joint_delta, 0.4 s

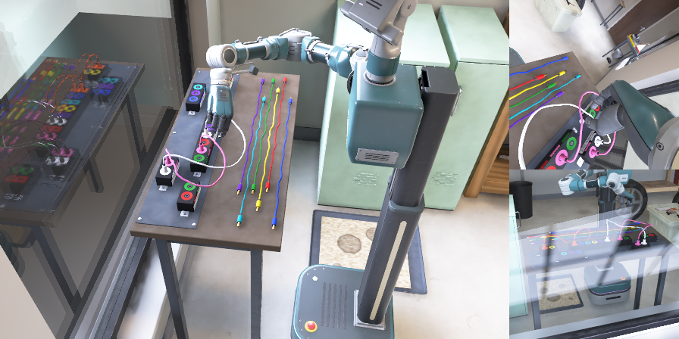R joints 69 47 -63 105 104 -76 -61, 485 -64 196, 18 6 -98, -34 94 -1, 8, tips 15 30 124, 15 63 126, 6 44 74, -10 40 66, -22 39 60. Torso joints 740. Base. Camera 196 1061 1120, 12 -72 -69, -99 -16 0

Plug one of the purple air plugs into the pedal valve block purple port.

R432491546551565486185501t500500500i500500500m500500500r500500499l500500500 B500500500
